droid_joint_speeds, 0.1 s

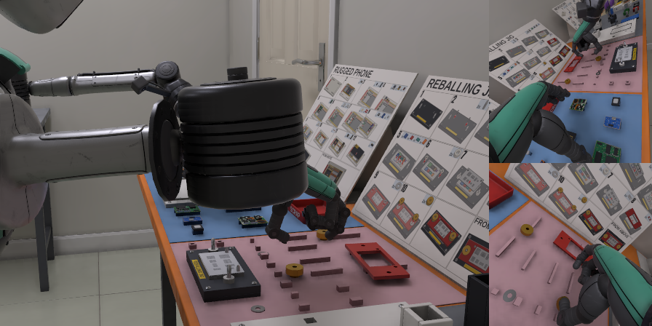R joints 115 23 -94 105 58 -85 88, 565 21 44, -1 0 -100, 100 -6 -1, 35, tips 15 12 111, 16 81 111, 6 43 74, -10 40 65, -22 40 58. L joints 114 97 -91 111 132 -60 -44, 478 321 90, 0 -30 -96, -63 75 -23, 96, tips 15 12 123, 21 -106 124, 4 -106 125, -13 -107 122, -28 -104 102. Torso joints 98. Base. Camera 276 -734 335, 24 95 -21, 97 -25 0

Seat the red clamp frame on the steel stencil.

[-0.18, -0.23, -0.05, -0.89, -0.06, 0.35, -0.43, 0.64, 0.000, 0.000, 0.000, 0.000, 0.000, 0.000, 0.000, 0.000, 0.000, 0.000, 0.000, 0.000, 0.000, 0.000, 0.000, -0.07, -0.02, -0.08, -0.02, 0.00, 0.07, -0.08, 0.00, 0.000, 0.000, 0.000, 0.000, 0.000, 0.000, 0.000, 0.000, 0.000, 0.000, 0.000, 0.000, 0.000, 0.000, 0.000, 0.029, 0.000, 0.000, 0.00]
